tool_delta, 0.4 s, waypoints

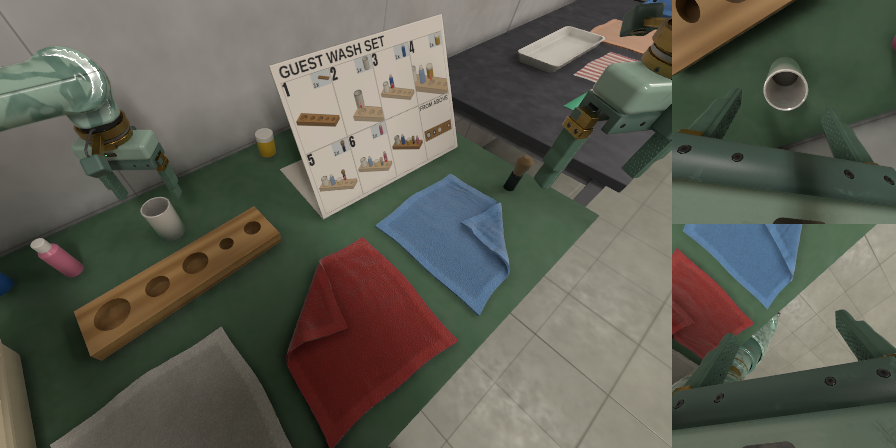R 310 250 276, 0 100 0, 99 0 15, 110. L -353 414 400, 0 100 -1, -100 -1 -4, 91. Base. Head 0 52. Camera 1331, 0 79 62, 100 0 0

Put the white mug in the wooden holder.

R500500500 L504500574 B500500500 E499500
